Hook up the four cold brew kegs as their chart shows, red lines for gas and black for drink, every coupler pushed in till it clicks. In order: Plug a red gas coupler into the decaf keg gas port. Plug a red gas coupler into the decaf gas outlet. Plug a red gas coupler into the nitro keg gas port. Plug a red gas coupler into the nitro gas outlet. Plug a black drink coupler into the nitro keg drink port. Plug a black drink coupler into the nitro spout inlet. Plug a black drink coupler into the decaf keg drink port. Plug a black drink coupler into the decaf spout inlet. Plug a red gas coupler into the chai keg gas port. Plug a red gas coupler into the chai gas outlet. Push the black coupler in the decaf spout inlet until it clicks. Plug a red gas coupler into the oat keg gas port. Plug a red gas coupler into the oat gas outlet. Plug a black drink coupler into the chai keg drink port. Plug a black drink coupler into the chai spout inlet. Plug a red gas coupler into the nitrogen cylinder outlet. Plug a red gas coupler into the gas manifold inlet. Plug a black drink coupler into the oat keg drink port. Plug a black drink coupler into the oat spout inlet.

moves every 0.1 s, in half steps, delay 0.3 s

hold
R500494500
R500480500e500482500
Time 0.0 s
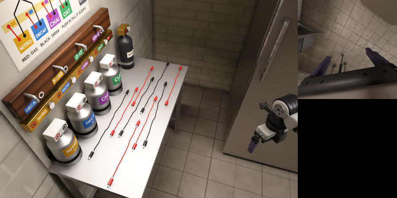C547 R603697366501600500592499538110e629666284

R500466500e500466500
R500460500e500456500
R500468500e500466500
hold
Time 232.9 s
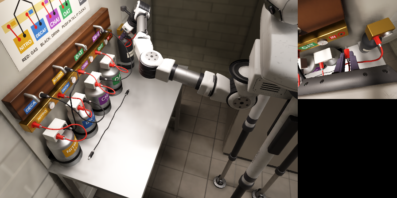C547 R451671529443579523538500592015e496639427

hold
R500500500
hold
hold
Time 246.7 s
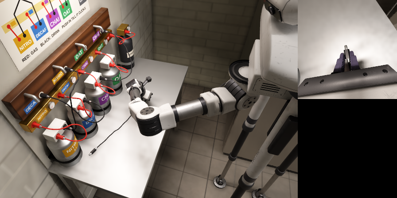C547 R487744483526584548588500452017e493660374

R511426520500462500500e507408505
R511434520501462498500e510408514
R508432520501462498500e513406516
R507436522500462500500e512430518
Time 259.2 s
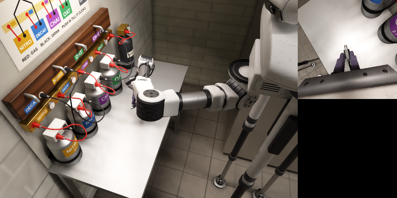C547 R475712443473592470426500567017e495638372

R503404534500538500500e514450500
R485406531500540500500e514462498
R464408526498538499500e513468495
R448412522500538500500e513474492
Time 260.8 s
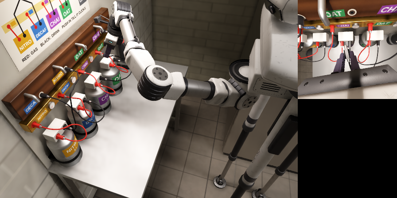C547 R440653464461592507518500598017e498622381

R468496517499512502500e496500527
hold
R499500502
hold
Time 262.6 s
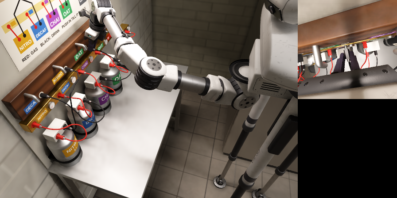C547 R424651473461591512532501595017e495625394

R483500507
R480500508
R478498507
R478500507
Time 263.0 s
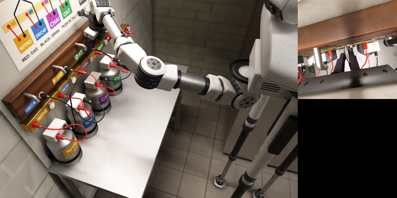C547 R423651474462592512532501595017e495625396

R479500505500500503500
R482500505
hold
hold
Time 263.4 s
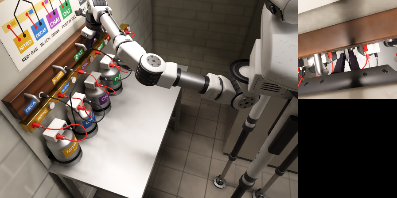C547 R420651475463592512532501595017e495625400

R496500499
R505500496
hold
R507500497
hold
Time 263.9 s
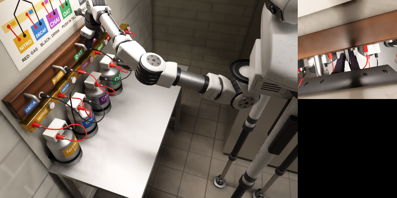C547 R420651475462592512532501595017e494625399

hold
R505500496500500497511
hold
hold
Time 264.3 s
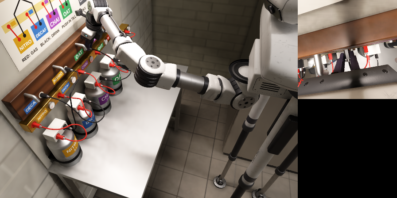C547 R420652475461591513532500595017e494625398

hold
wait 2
R503496500
R511478498499500502500e506482495
R523458492500500503500e510470485
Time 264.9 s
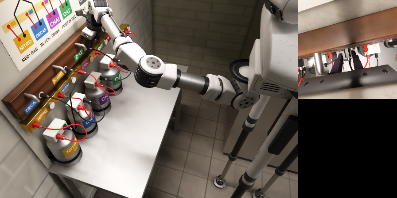C547 R421651474462591513532500595028e494625398

R539446486501500506500
R554448482504500505500e509484455
R569466478503500507500e504502442
R577488474504500508500e505510427
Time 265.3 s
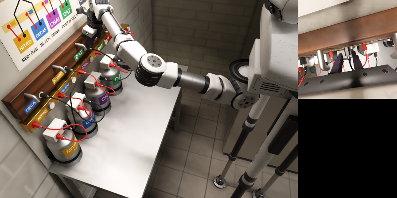C547 R424646473460591513532501595028e496621395

R584502471503500510500e512506420
R587506471503500510500e517502424
R588508472503500510500e520500431
R587508471504500508500e521500436
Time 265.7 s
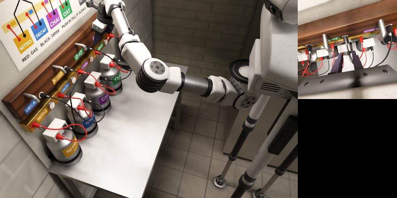C547 R438640469455588515532501595028e498621381

R587508471504500508500e521500442
R587508471504500508514e521502446
R587508473503500510500e521500449
R586508472503500510528e522498455
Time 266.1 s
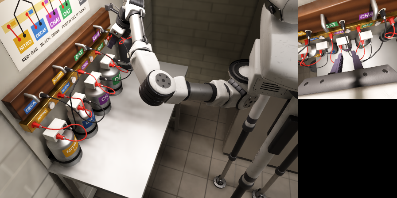C547 R455641463449584517532501595028e502621368

R587506471504500508500e523498457
R584506471504500508530e522498462
R573506476503500507500e518498471
R554506482501500506500e513498482
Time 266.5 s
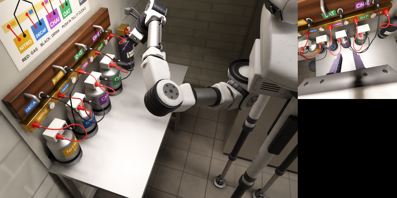C547 R472643457443580519532501595047e506621359

R531504490e507498490
hold
hold
hold
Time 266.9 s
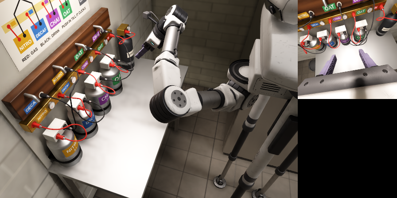C547 R486644453439577520532500595070e509620354

hold
hold
hold
hold
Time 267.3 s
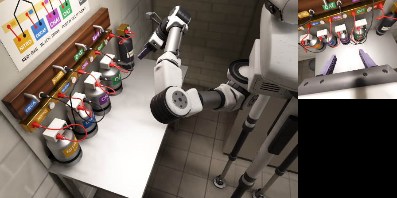C547 R486644452439577520532500595070e509620354

hold
hold
hold
hold
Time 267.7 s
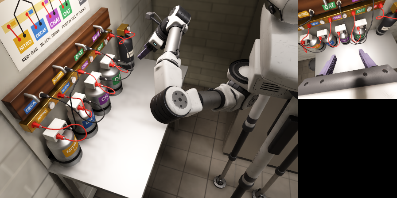C547 R486644452439577520532500595070e509620354

hold
hold
hold
hold
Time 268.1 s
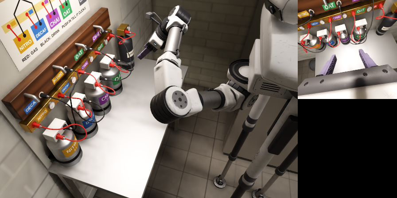C547 R486644452439577520532500595070e509620354

done
